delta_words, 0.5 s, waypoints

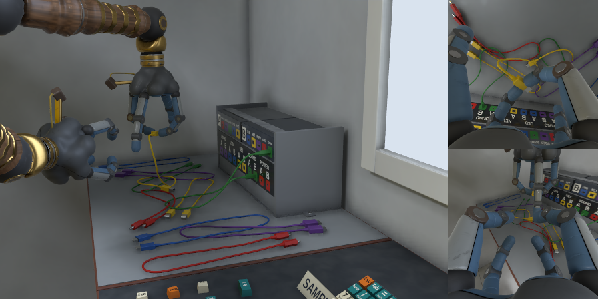R -280 229 1008, 28 17 94, 64 70 -32, 55, tips 0 -37 179, 37 0 179, 0 37 179, -37 0 179. L -181 246 1201, 0 100 0, -96 0 29, 9, tips 0 14 162, 115 0 177, 0 -14 162, -117 0 177. Base. Camera 1209, -1 23 97, 100 3 0

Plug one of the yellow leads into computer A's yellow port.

R right 30 up 19 away 10 tipaway 0 open 1t500501500i500500500m500499500r500500500 L down 1 away 1 ccw 1 close 9t500492493i500500500m500515490r500500500 B500500500
